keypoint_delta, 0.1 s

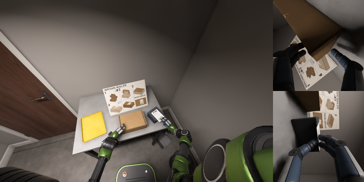R 241 866 407, -60 5 80, -3 -100 4, 0, tips 0 -8 145, 12 7 146, -12 7 146. L -140 878 336, 41 43 80, -66 75 -7, 68, tips 0 43 145, 12 -43 146, -12 -42 147. Base. Camera 941, 0 75 66, 100 0 0

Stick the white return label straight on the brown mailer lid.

R500496500500501499500501499t500506497i500493497m500494497 L499498500503497499497505499t500499500i500505500m500500500 B500500500
